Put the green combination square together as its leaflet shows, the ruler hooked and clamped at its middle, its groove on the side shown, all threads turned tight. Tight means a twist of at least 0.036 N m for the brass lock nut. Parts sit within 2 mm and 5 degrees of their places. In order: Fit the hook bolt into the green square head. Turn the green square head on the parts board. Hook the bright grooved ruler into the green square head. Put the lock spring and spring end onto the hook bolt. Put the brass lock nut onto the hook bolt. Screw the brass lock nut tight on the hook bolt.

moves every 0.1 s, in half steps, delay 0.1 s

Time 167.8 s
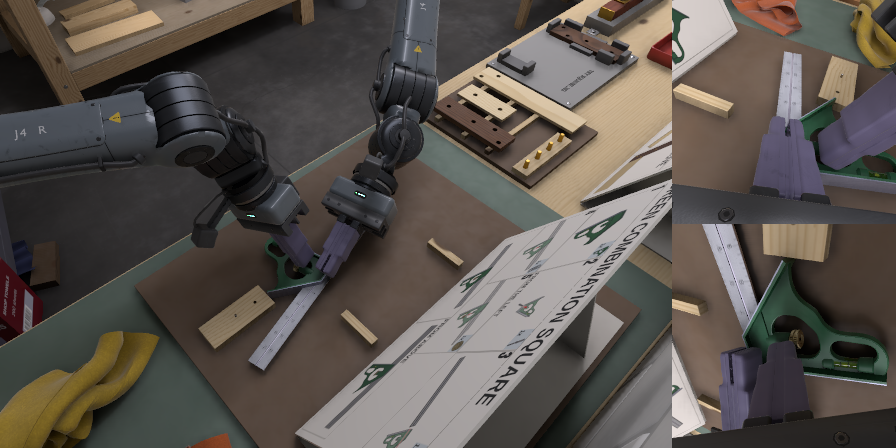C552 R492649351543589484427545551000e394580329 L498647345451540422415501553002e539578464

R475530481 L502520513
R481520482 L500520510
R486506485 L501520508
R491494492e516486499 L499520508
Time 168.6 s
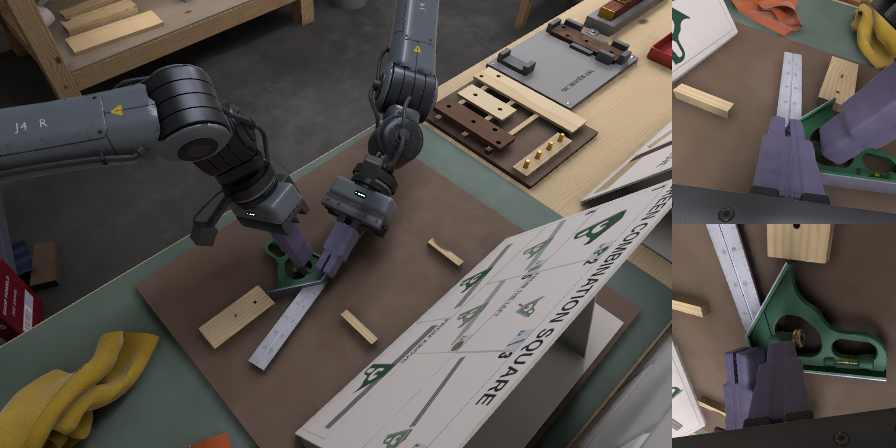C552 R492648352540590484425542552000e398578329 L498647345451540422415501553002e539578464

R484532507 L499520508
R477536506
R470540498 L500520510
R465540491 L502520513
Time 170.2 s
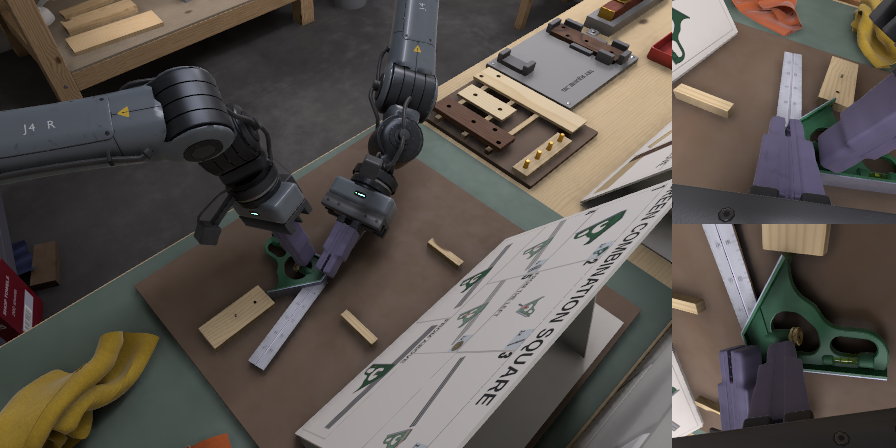C552 R492649352541590483426543551000e398579330 L498647345451540422415501553002e539578464

R476540496 L500520510
R472540487 L502520513
R470540484
R471538482 L503522515
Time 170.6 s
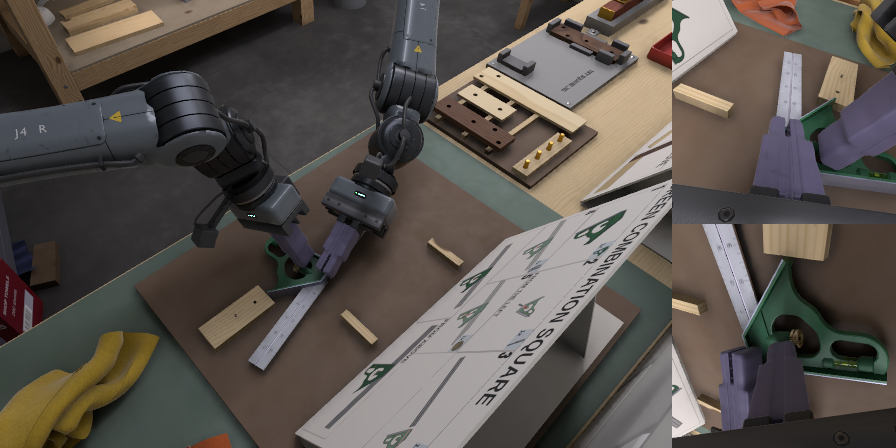C552 R492649352543589485426544551000e395579329 L498647345451540422415501553002e539578464

R475530481 L502522513
R479518480 L500522510
R478502474 L499522508
R478486467
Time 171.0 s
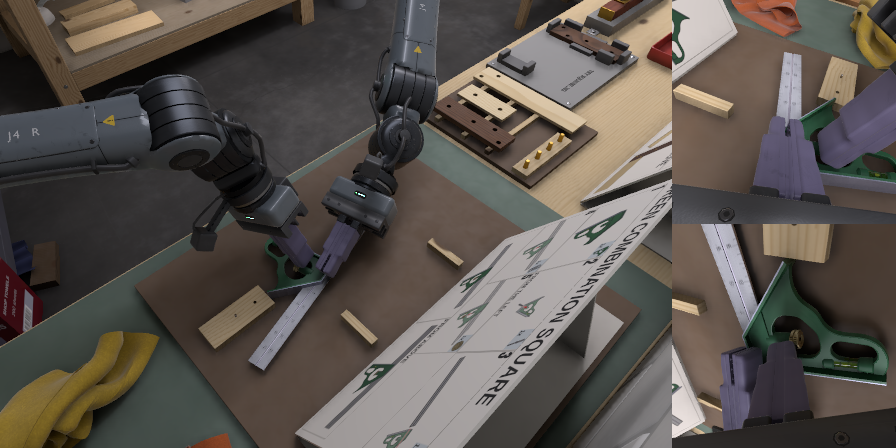C552 R492649351542589486426543551000e394579328 L498647345451539422415501553002e539578463

R482482474
hold
R499502504
hold
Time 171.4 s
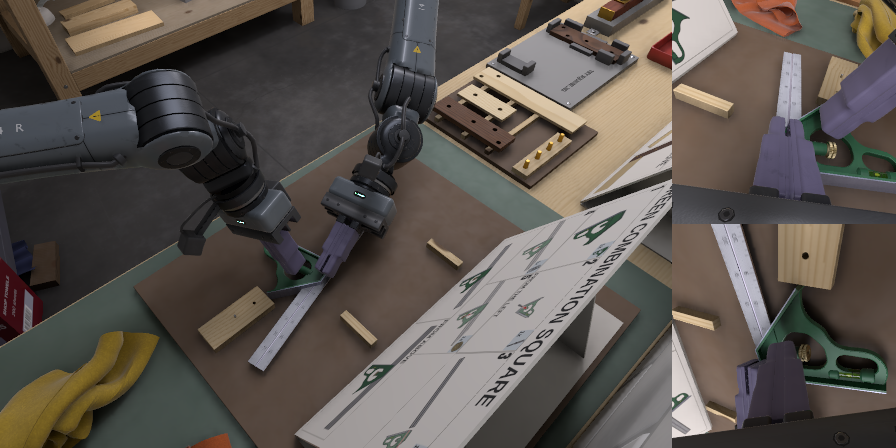C552 R489646347540590484425542552000e393577328 L498647345451540422415501553002e539578464

hold
hold
R499502504
hold
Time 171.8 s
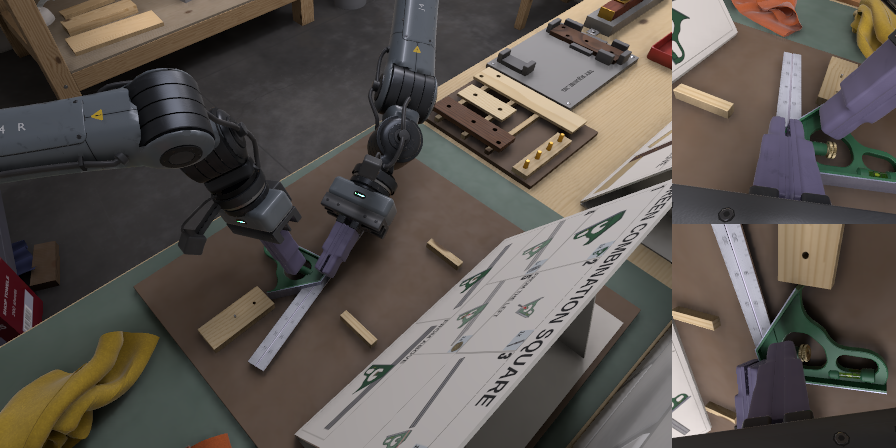C552 R489646347540590484425542552000e394577328 L498647345451540422415501553002e539578464

hold
hold
R509506520500498500500
R518512536500496500500
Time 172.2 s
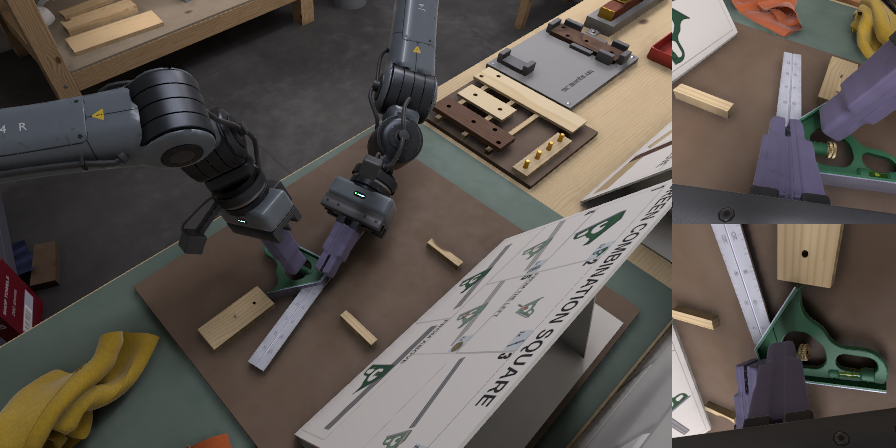C552 R489646347540590484425542551000e395577328 L498647345451540422415501553002e539578464

R511524528
R498532512e499510504
R489528502
R484534499 L500522510
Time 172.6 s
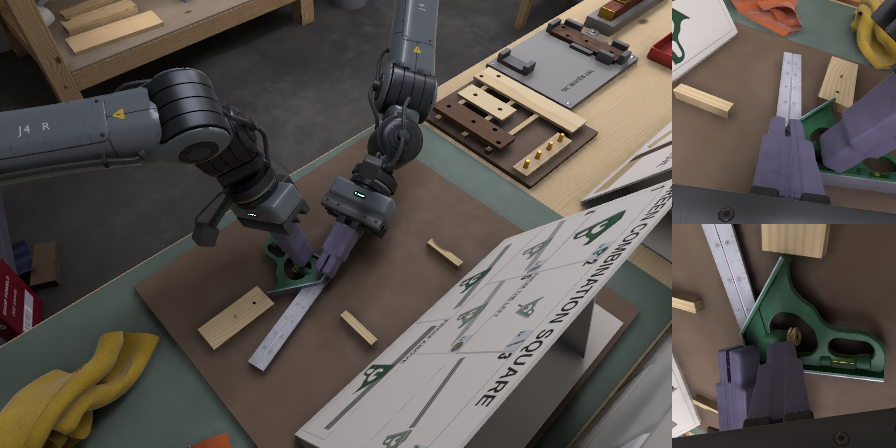C552 R491649352541590484425543550000e397579329 L498647345451540422415501553002e539578464

R479536494 L502522513
R476536487 L504522513
R474538485 L503522515
R478534488
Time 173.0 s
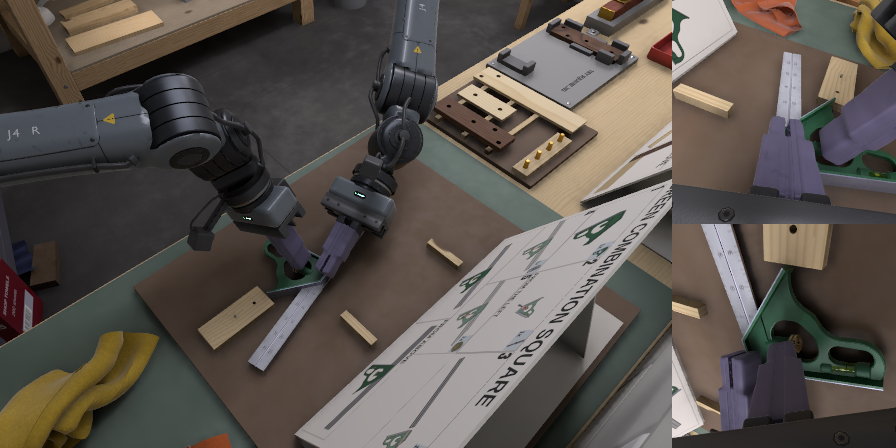C552 R490649350543589484426544550000e393579328 L498647345451540422415501553002e539578464

R484526489 L504522513
R490516490 L502522511
R493504493 L501522508
R499494496
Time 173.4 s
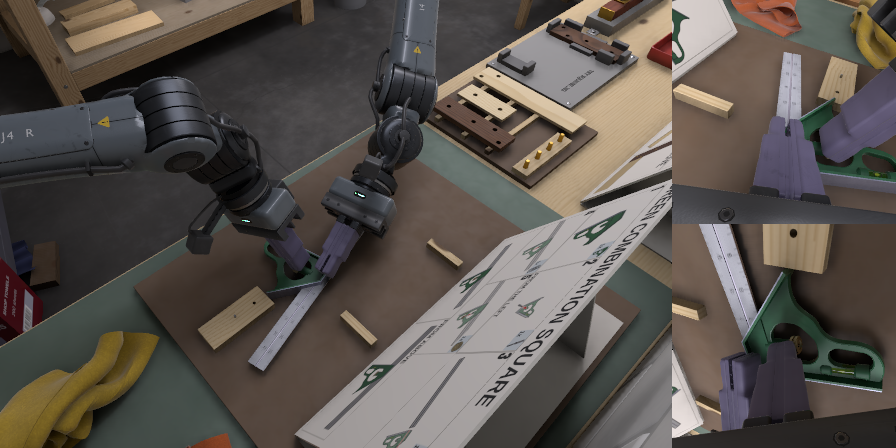C552 R490649350542590486425543550000e394578328 L498647345451539422415501553002e539578464

R507492507
R511496516
R503516515
R496528509
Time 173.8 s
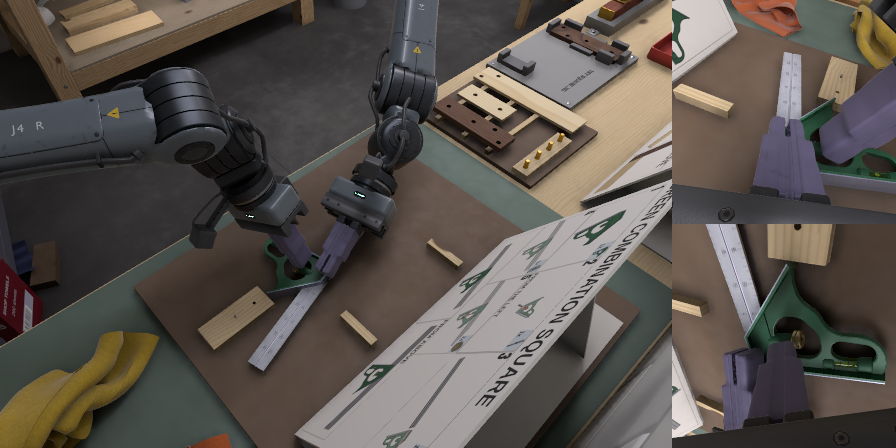C552 R491648351540590485425542550000e397579329 L498647345451539422415501553002e539578464

R487528506 L501522508
R479534504 L500522510
R474534499 L502522511
R471536493 L504522513
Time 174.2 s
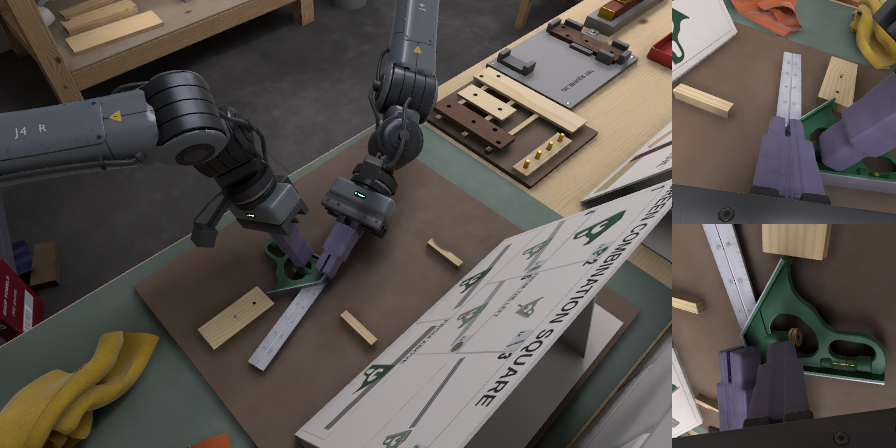C552 R491649352543589484426545550000e395579329 L498647345451540422416500553002e539578464

R468536488
R466536484 L505522515
R473528481 L504522513
R483518481 L502522511
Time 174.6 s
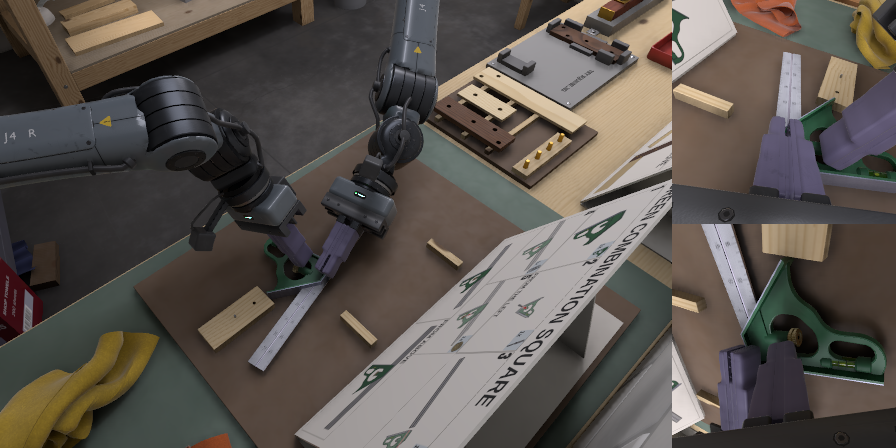C552 R491649352544589486426545550000e393579328 L498647345451539422416500553002e539578464

R492506486 L501522508
R498494491
R505492505
R511498516
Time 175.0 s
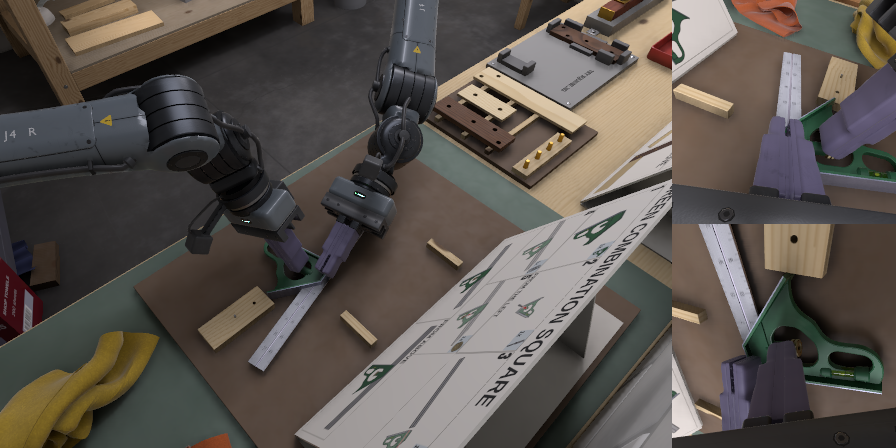C552 R490648350540590485425542550000e396578329 L498647345451539422415501553002e539578464

R505516515e511502504
R496528509
R489528502 L501522508
R484534501 L500522510
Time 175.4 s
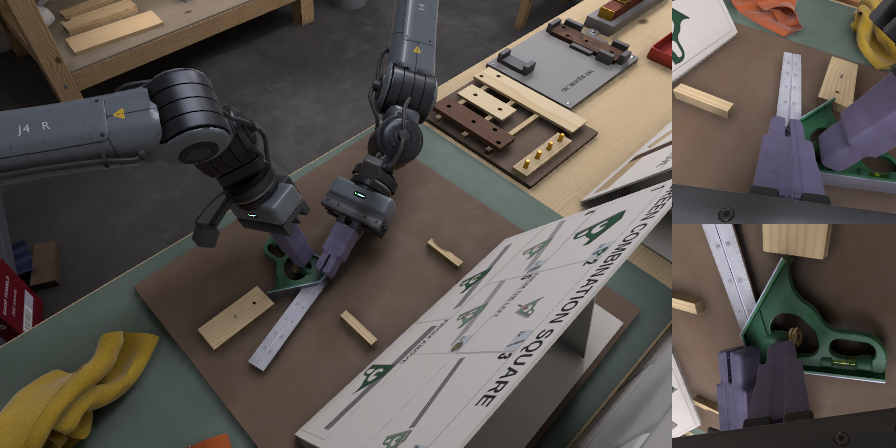C552 R492649352541590484425543550000e397578329 L498647345451540422415501553002e539578464

R479534494 L502522511
R476536487 L504522513
R473536483
R471536478 L505522515
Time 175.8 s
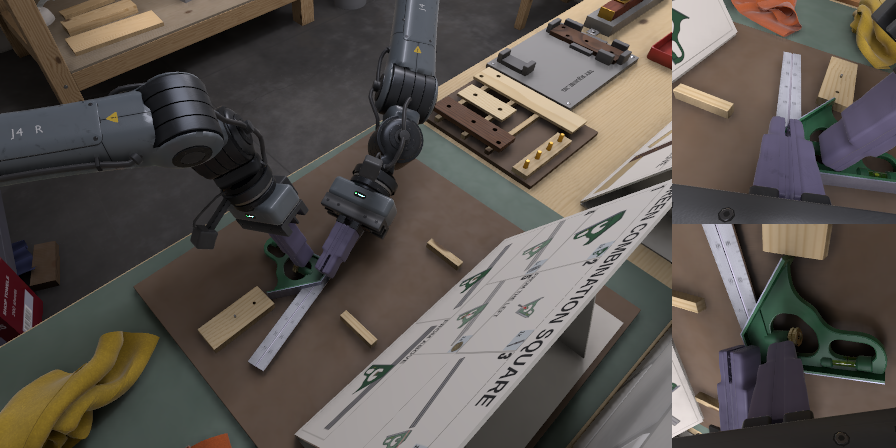C552 R491649352543589485426544550000e394579329 L498647345451539422415500553002e539578464

R476528477 L504522513
R482518478 L502522511
R488506486 L501522508
R497494493
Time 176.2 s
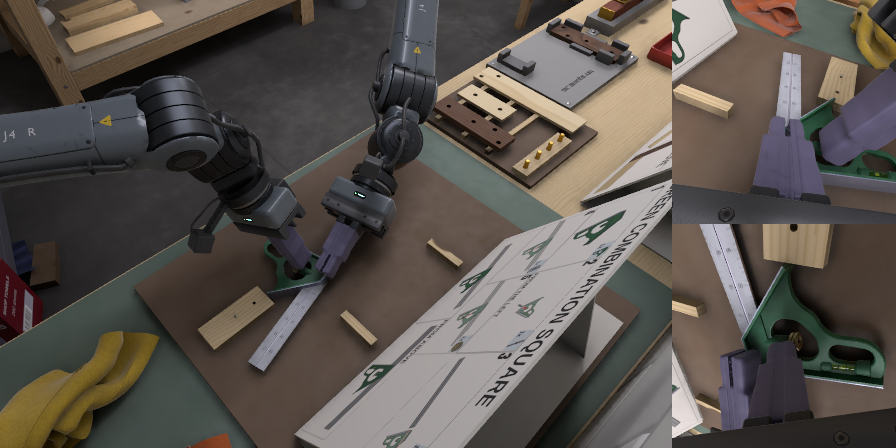C552 R491649350542590486425543550000e394578328 L498647345451539422415501553002e539578464

R507492507
R511498516
R503516515
R496528509
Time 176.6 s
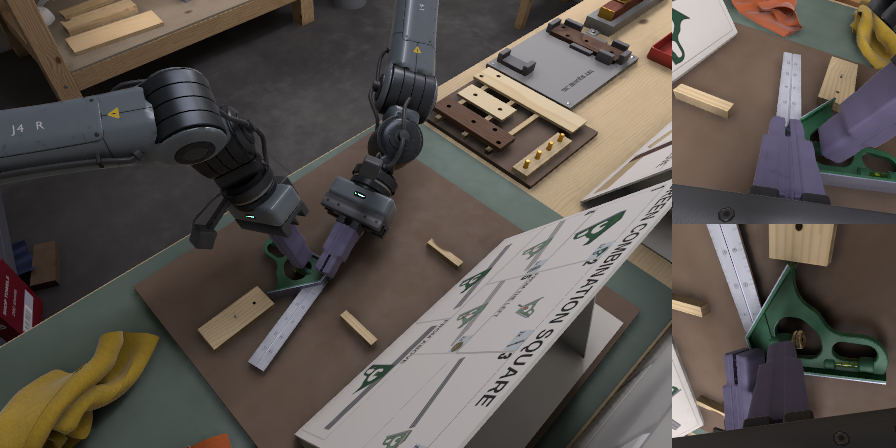C552 R491648351540590485425542550000e397578329 L498647345451539422415501553002e539578464

R487528506 L501522508
R479532504 L500522510
R474534499 L502522511
R471536493 L504522513
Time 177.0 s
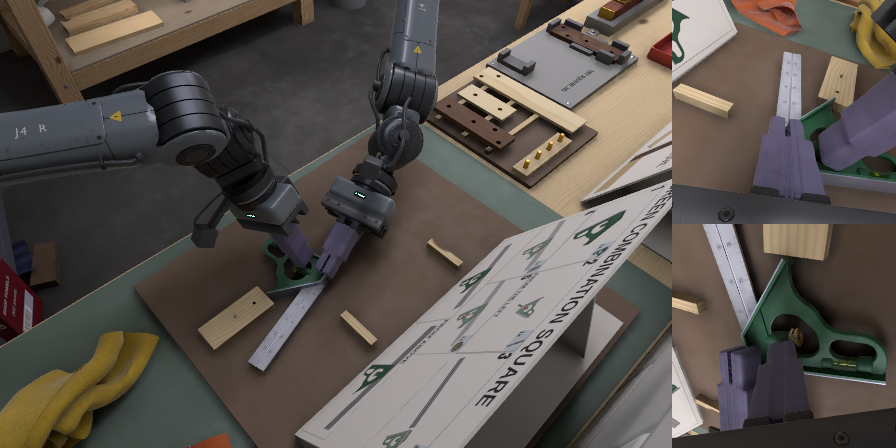C552 R492649352543589484426545550000e395579329 L498647345451540422416500553002e539578464

R468536488
R466536484 L505522515
R473528481 L504522513
R483518481 L502522511
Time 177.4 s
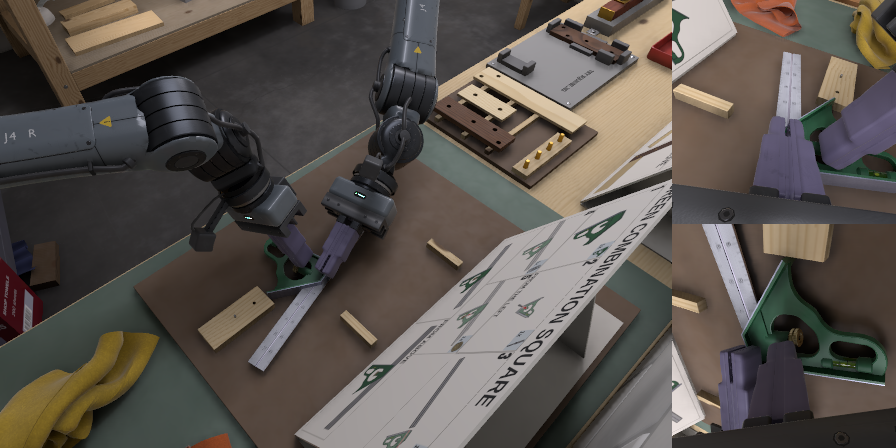C552 R491649351544589486426545550000e393579328 L498647345451539422415501553002e539578464

R492506486 L501522508
R497494493
R505492507
R511498516
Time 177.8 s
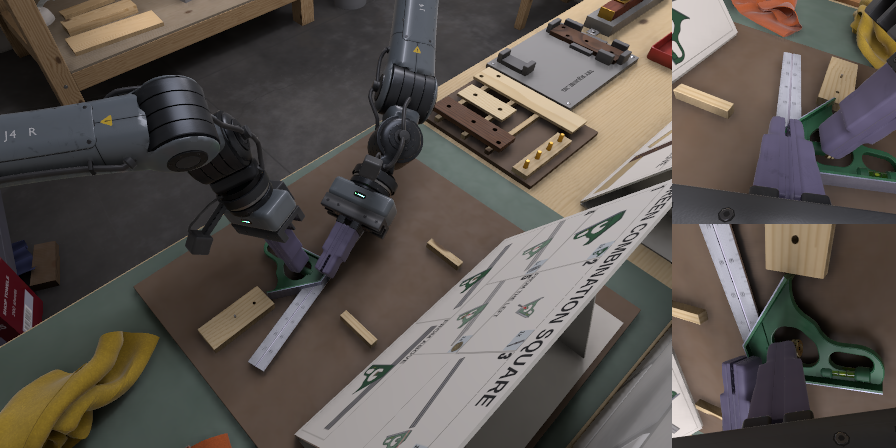C552 R490648349540590485425542550000e395578328 L498647345451539422415501553002e539578464

R505516515e511500504
R496528509
R489528502 L501522508
R484534499
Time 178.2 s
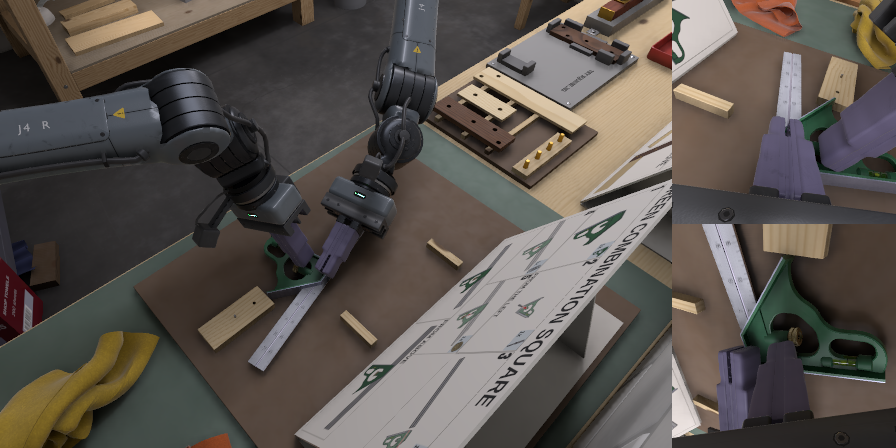C552 R492649352541590484425543550000e397578329 L498647345451540422415500553002e539578464

R479534494 L502522511
R476536487 L504522513
R473536483
R471536478 L505522515
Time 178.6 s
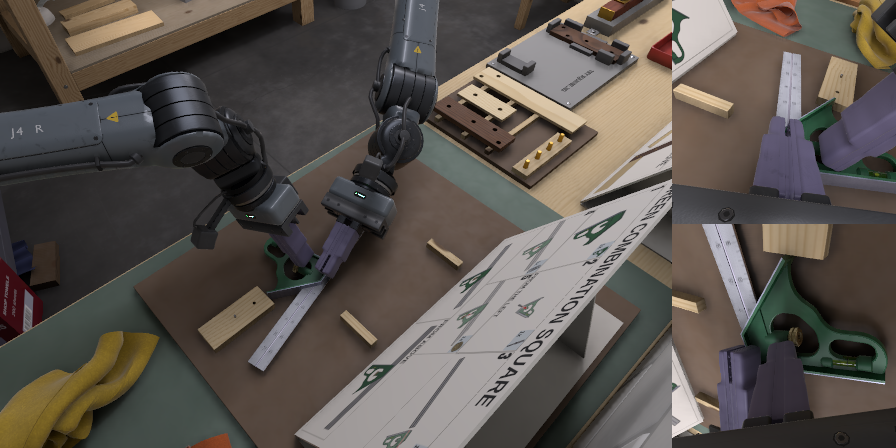C552 R492649352543589485426544550000e394578328 L498647345451540422415500553002e539578463

R476528477 L504522513
R480518476 L502522511
R482502474 L501522508
R485486473
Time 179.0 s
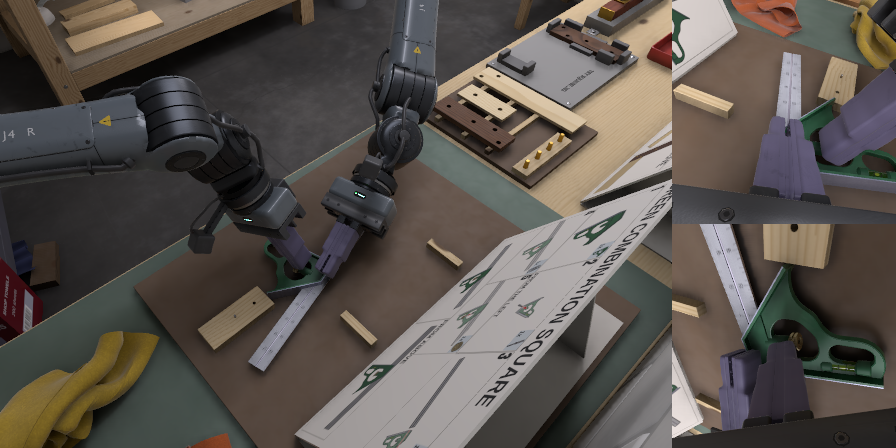C552 R490649350542590486425543550000e394578328 L498647345451539422415501553002e539578463

R494482487
R498492498
hold
hold
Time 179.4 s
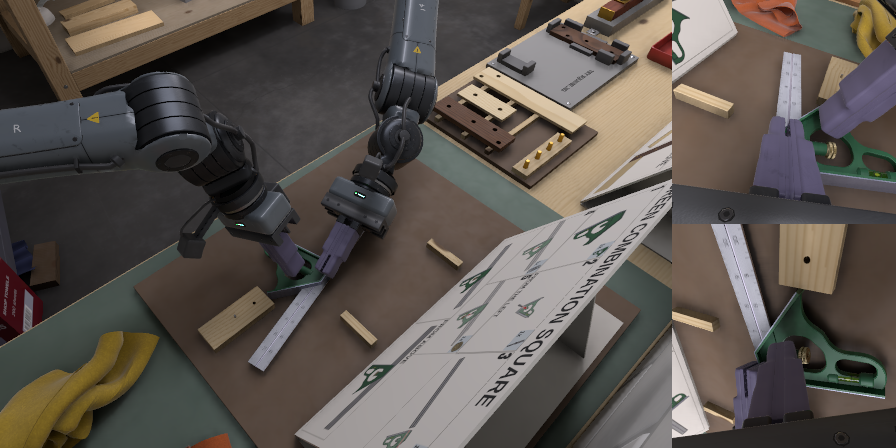C552 R489646346540590485425542550000e393576327 L498647345451539422415501553002e539578464

R512504521
R521510539
R514522533
R499534514
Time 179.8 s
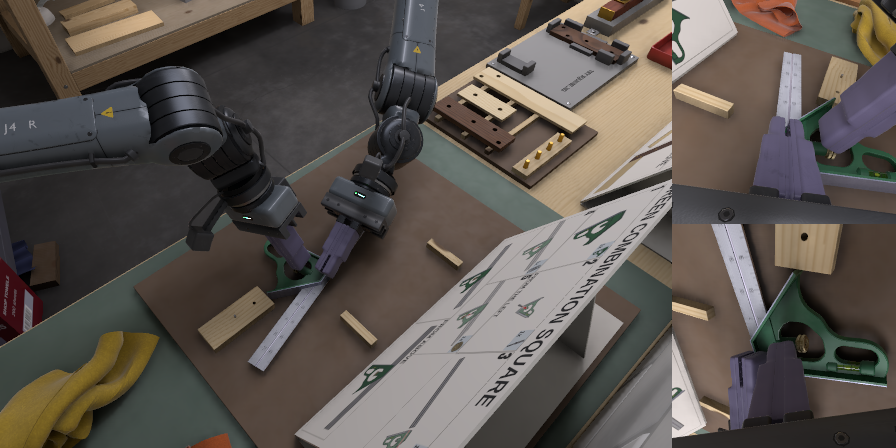C552 R492648351540590485424542550000e397578329 L498647345451540422415501553002e539578464

R489530502 L501522508
R484532499 L500522510
R479534494 L502522511
R476536487 L504522513
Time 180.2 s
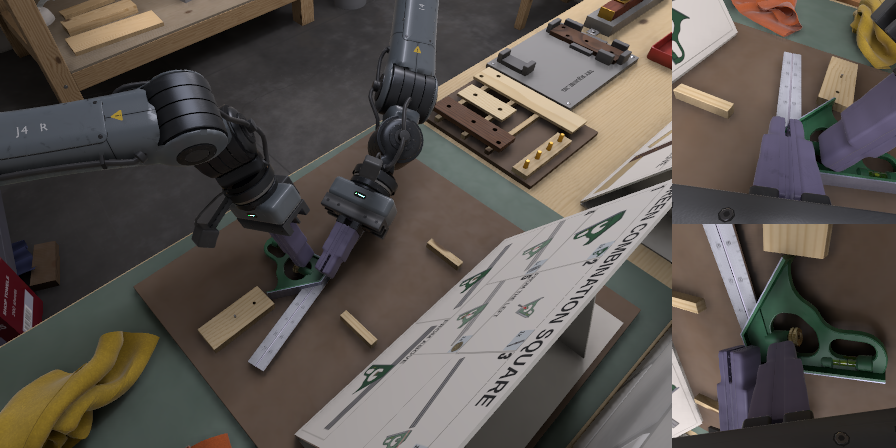C552 R492649352542589484425544550000e396579329 L498647345451540422415501553002e539578464

R473536483
R471536478 L505522515
R478528478 L504522513
R484518479 L502522511
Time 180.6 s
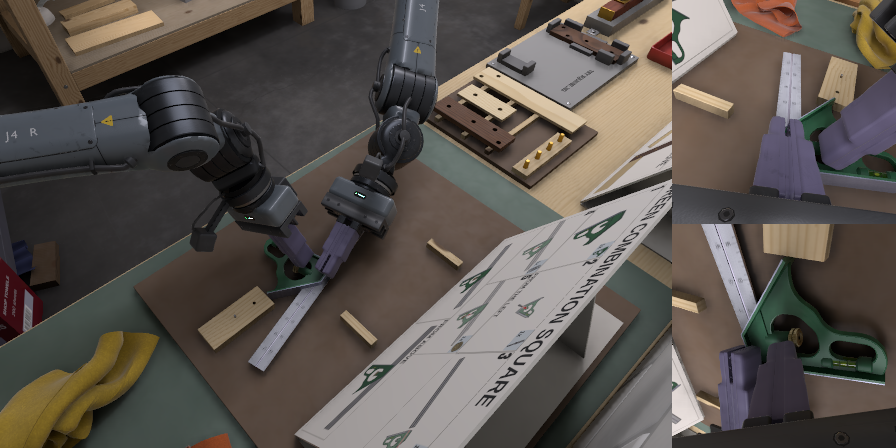C552 R491649351544589486426544550000e393579328 L498647345451539422415501553002e539578463

R491506484 L501522508
R497494493
R507492507
R511498516
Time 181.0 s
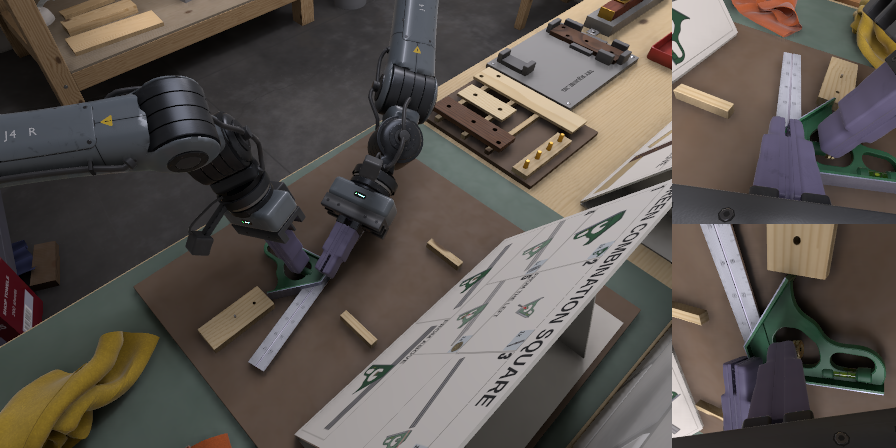C552 R490648349540590485425542550000e395578328 L498647345451539422415501553002e539578464

R503516515
R496528509e500506502
R487528506 L501522508
R479532504
